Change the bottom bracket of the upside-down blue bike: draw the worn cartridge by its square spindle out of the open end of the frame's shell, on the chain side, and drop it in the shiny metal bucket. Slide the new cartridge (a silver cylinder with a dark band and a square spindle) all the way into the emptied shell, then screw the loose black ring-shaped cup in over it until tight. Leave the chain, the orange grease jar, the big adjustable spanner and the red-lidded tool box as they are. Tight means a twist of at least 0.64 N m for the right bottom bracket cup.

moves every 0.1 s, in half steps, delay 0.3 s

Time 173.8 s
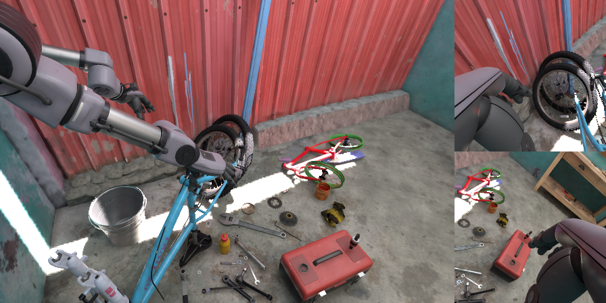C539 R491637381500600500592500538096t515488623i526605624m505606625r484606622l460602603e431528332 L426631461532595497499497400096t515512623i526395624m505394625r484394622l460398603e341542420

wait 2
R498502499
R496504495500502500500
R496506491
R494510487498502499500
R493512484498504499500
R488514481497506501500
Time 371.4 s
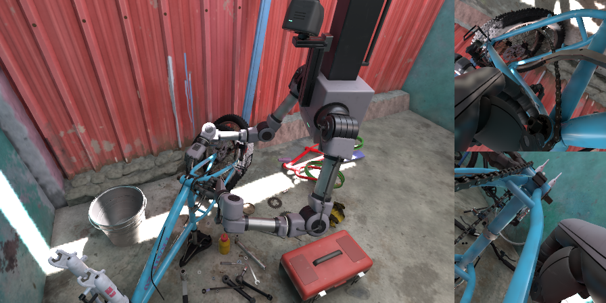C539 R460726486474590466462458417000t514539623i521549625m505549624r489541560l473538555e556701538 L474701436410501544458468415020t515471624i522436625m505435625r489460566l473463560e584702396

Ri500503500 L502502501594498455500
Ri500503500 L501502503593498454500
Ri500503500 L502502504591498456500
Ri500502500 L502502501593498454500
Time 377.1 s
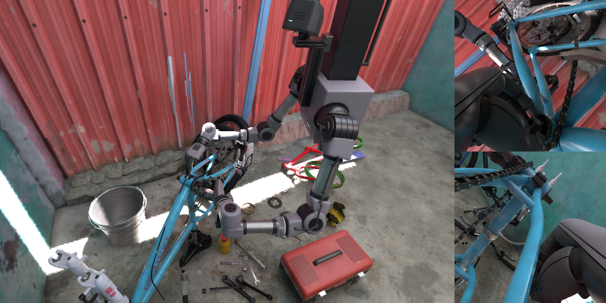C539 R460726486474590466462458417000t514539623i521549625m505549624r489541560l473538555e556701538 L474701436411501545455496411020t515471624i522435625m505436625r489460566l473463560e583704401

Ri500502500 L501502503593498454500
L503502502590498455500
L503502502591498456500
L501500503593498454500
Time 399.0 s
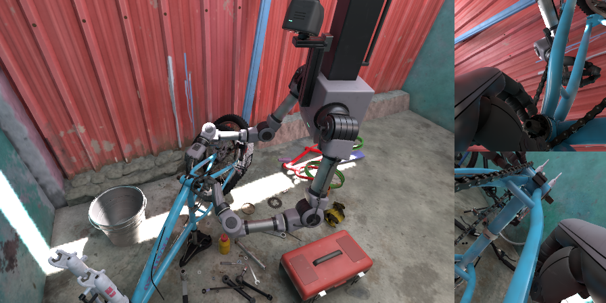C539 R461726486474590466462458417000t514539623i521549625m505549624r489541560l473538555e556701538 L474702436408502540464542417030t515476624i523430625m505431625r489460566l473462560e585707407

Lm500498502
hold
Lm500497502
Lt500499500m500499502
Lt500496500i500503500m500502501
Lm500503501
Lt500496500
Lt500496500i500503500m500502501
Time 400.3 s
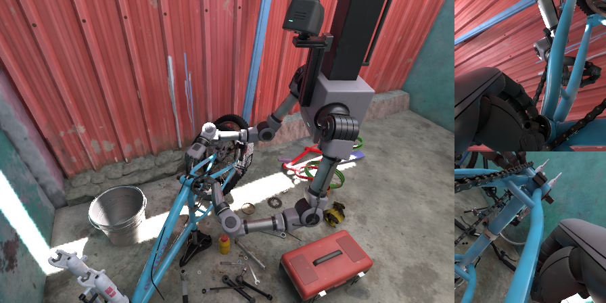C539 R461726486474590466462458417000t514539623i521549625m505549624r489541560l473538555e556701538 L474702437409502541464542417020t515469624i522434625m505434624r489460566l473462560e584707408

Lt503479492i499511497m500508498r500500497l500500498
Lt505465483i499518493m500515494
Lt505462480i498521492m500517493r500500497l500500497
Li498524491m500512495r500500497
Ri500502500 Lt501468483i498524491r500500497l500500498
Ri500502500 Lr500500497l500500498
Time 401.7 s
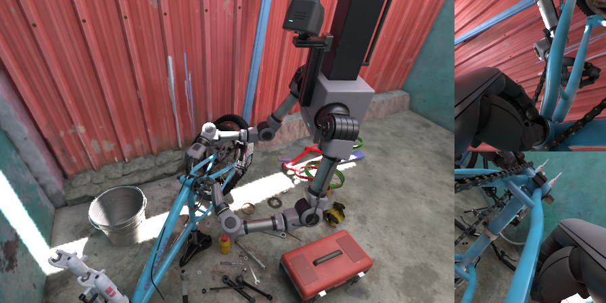C539 R461726486474590466462458417000t514539623i521549625m505549624r489541560l473538555e556701538 L474702437409502541464542417008t518462623i522435625m505441622r488458556l472461552e584707408

Ri500502500 Lt499468483r500499499l500499499
Ri500502500
Ri500502500
Ri500502500
Ri500502500
Ri500502500 Lt498468483
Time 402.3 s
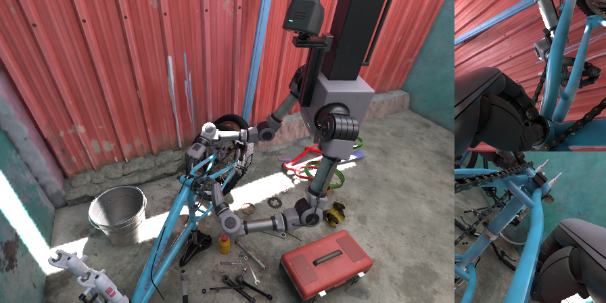C539 R461726486474590466462458417000t514539623i521549625m505549624r489541560l473538555e556701538 L474702437409502541464542417008t517462623i522435625m505441622r488457555l472459551e584707408

Ri500502500
Ri500502500
Rt501504500i500502500
Ri500502500
Rt501504499i500502500
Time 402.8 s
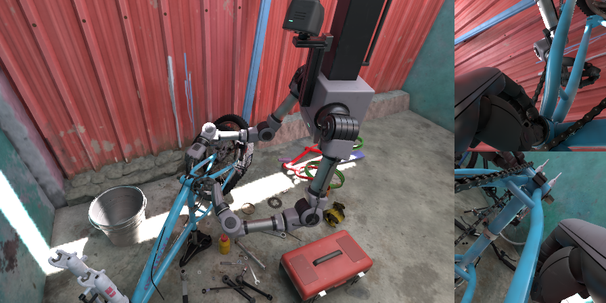C539 R461726486474590466462458417000t514539623i521549625m505549624r489541560l473538555e556701538 L474703437409502541464542417009t516462623i522435625m505441622r488457555l472459551e584707408

Ri500502500
Ri500502500
Ri500502500 L493494500500498500500t500475488i499518493m500510495
Ri500502500 L496494500504498498500t500491497i500506498m500504498
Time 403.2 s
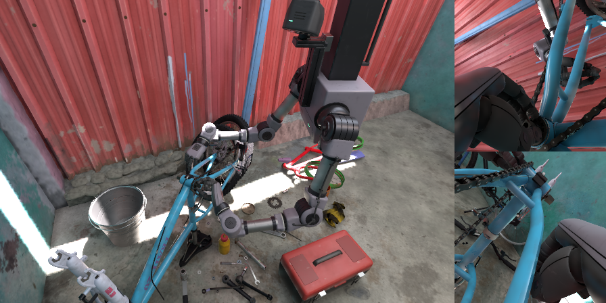C539 R461726486474590466462458417000t514540624i521549625m505549625r489541560l473538555e556701538 L474703437409502541464542417009t515462623i522436625m505441622r488457555l472459551e584707408

Ri500502500 L499494497510498495500t500501500i500499500m500499500
Ri500502500 L502494497513498494500
Ri500502500 L504494493512500496500t500501500i500499500m500499500
Ri500502500 L505498496507500497500i500499500m500498500
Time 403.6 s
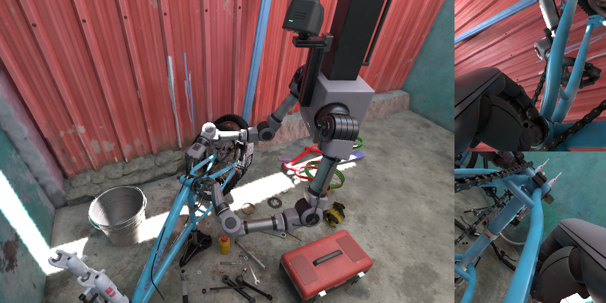C539 R461726486474591466462458417000t514540623i521549625m505549625r489541560l473538555e556701538 L474703437409503541465545418010t515463623i522435625m505441622r488457555l472459551e584707408

Ri500502500 Lt499502499i500497500m500497500
Ri500502500 Lt499509500i501493500m500492501r500501503l500501502
Ri500502500 Lt500514500i501493500m500490502r500501505l501502505
Ri500502500 Lt500507501i500499500m500496502r500501506l501503505
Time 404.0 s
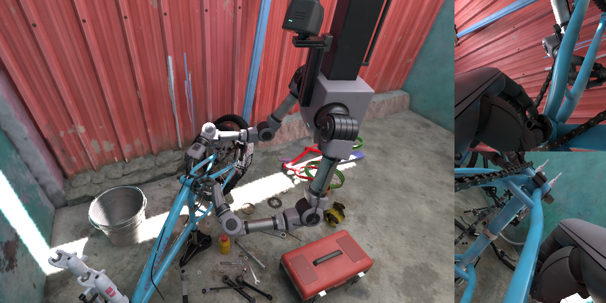C539 R461726486474590466462458417000t514540623i521549625m505549625r489541560l473538555e556701538 L474702436409503541466552421015t515466623i522433625m505439622r488457555l472459551e586707409

Ri500502500 L501500498493500503500t500504501i500501500m500497502r500501505l500502506
Ri500502500 L501500498486500508500t500500501r500501505
Ri500502500 L500500500476500511500i500501500r500501504l500500503
Ri500502500 L500500500470500514500r500501503
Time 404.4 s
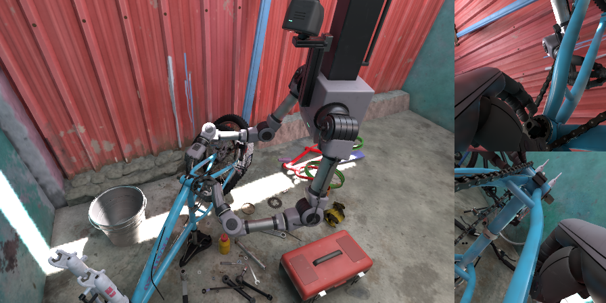C539 R461726486474590466462458417000t514540623i521549625m505549625r489541560l473538555e556701538 L474702436409503541466550420031t515476624i523429625m505431625r488459562l473463556e586707409

L501500498469500516500
Rt500503499 L503500499467500515500
L502500501467500515500
Ri500503500 L501500498466500516500
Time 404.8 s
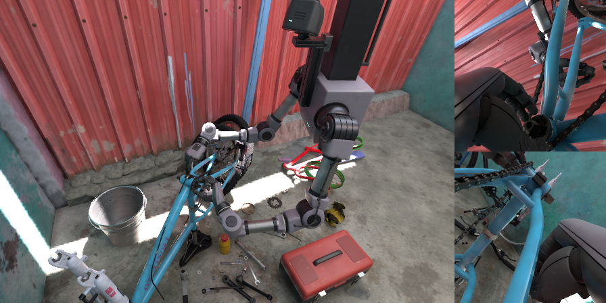C539 R461726486474590466462458417000t514540623i521549625m505549625r489541560l473538555e556701538 L474702436408501540462529412032t515477624i523430625m505430625r489460566l473463559e586706405

Rt501503499i500503500 L501500498468500518500
Ri500503500 L501500498469500516500
Ri500502500 L500500500474500512500
L502500501479500511500
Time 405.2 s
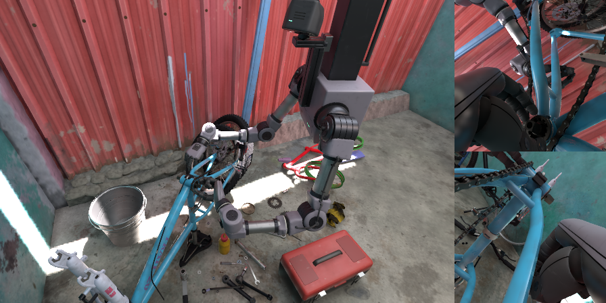C539 R461726486474590466462458417000t513539623i521549625m505549625r489541560l473538555e556701538 L474702436408500539461500408032t515477624i523430625m505430625r489460566l473463559e586704401

L503500499487500506500
hold
hold
L500500500
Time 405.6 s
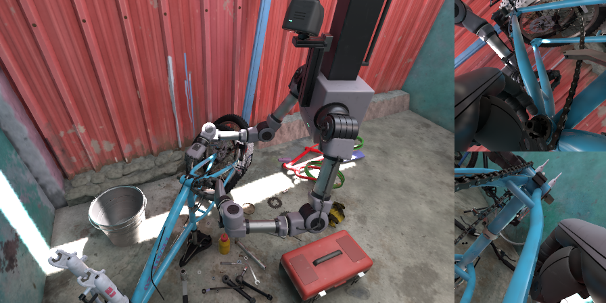C539 R460726486474590466462458417000t513539623i521549625m505549625r489541560l473538555e556701538 L474702436408499539461483409032t515477624i523430625m505430625r489460566l473463559e586704399

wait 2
L496500502
L493500503
Ri500503500 L492500505500502500500
Ri500503500 L492502505
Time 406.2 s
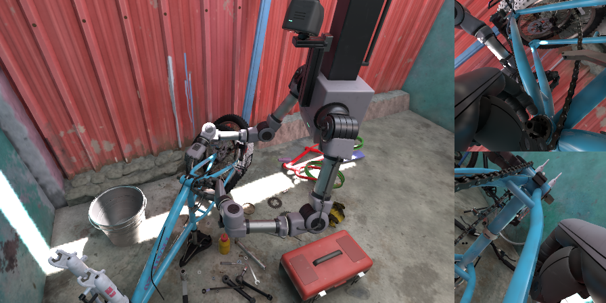C539 R461726486474590466462458417000t513539623i521549625m505549625r489541560l473538555e556701538 L474702436408499539461482409032t515477624i523430625m505430625r489460566l473463559e586703399

Ri500503500
Ri500502500
Ri500502500
hold
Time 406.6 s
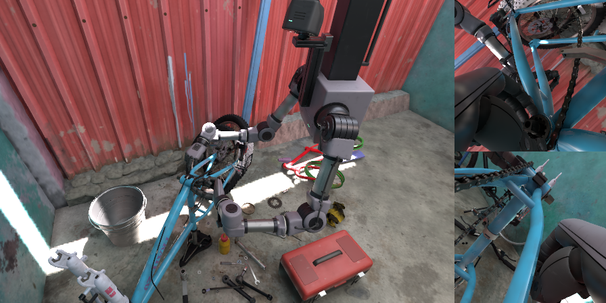C539 R461726486474590466462458417000t513539623i521549625m505549625r489541560l473538555e556701538 L473702437409499540460483410031t515477625i523430625m505431625r489460566l473463559e584703400

Li500501500
Li500505500
hold
Lt500498500i500500499
Lt501491498i500502499m500503499r500500499l500500499
Lr500500498
Li500503500m500504499l500500498
Ri500503500
Ri500503500 Lt501495499i500504499r500500499
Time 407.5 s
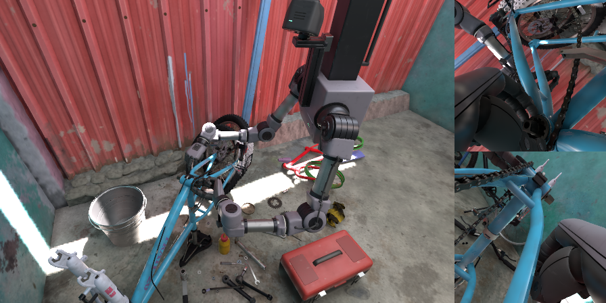C539 R461726486474590466462458417000t513539623i521549625m505549625r489541560l473538555e556701538 L473702437408499540460482410028t515474624i522431625m505430625r489460565l473463559e584704400

Ri500503500 Lt501494499m500504499r500499499l500499499
Ri500502500 Lt501492499i500505499m500505499r500499498
Ri500502500
Ri500502500
Lt501491497i500505499m500506498l500500499
R504500498 L492498502t501490497
R507500497 L488500504502498501500t501488497i500506499m500507498r500500499
R508500495 L487498506502496501500
